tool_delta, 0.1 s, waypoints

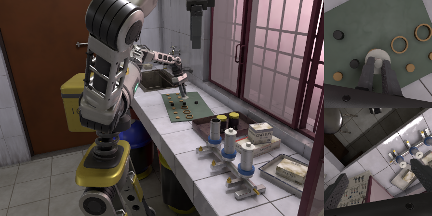R 81 110 689, 0 100 0, 6 0 100, 110. L 117 578 1537, 25 96 -15, -53 1 -85, 15. Base. Camera 1506, -1 40 92, 100 4 0

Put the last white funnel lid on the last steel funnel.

R501499500 L536525438500500500495 B500500500
